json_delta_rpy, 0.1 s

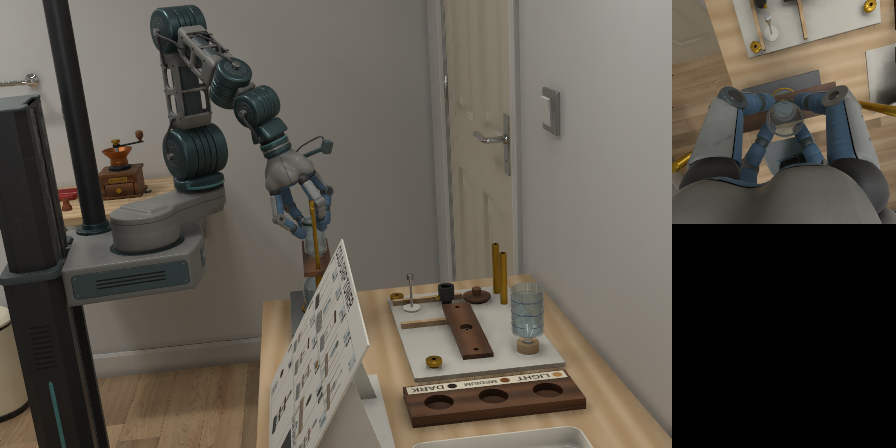R 400 -130 216, 32 -12 -94, -88 -42 -24, 41, tips 0 -29 157, 31 0 157, 0 32 157, -30 0 157. Base. Camera 177 -1686 692, 16 94 -29, 98 -20 -8

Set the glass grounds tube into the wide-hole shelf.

{"arm": {"position": {"x": -0.3, "y": -0.6, "z": -2.3}, "grip": 0.16}}
